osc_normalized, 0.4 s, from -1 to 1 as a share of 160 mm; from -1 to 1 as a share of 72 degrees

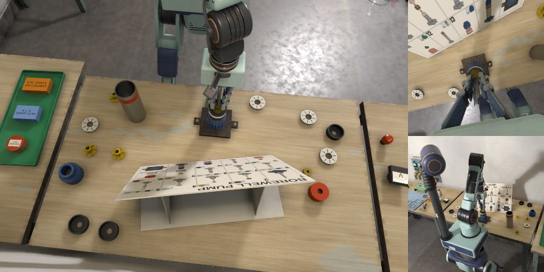R 411 102 137, 0 -1 -100, 0 -100 1, 16. Base. Camera 799 93 784, -40 -3 -92, -10 99 1

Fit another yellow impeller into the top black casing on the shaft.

[0.000, 0.000, 0.000, 0.000, 0.000, 0.000, 0.50, 0.000, 0.000, 0.000]
